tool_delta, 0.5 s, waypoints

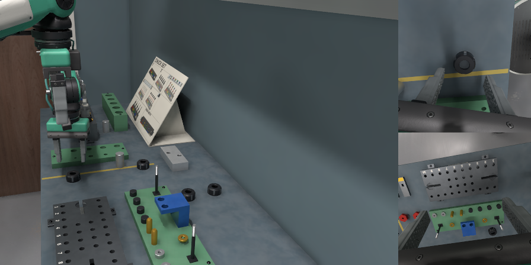R -266 234 671, 0 100 0, -40 0 92, 110. L -360 492 959, 0 100 0, -99 0 -12, 60. Base. Camera 568, 2 38 93, 100 -6 0

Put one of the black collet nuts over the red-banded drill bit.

R500500500 L503499554500500493500 B500500500
